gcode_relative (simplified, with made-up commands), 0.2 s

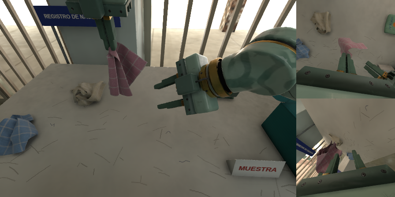R 484 -16 197, 36 68 -64, -74 -20 -64, 40. L 549 111 300, 21 0 -98, -9 -100 -2, 3. Base. Head 3 42. Camera 221 4 425, 74 4 -67, 5 -100 0

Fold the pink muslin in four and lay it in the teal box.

T1 G91 G1 X0.1 Y6.4 Z1.1 A-3.7 B-6.1 C3.1 S40.0
T2 G91 G1 X0.0 Y0.0 Z0.0 A0.0 B0.0 C0.0 S0.0
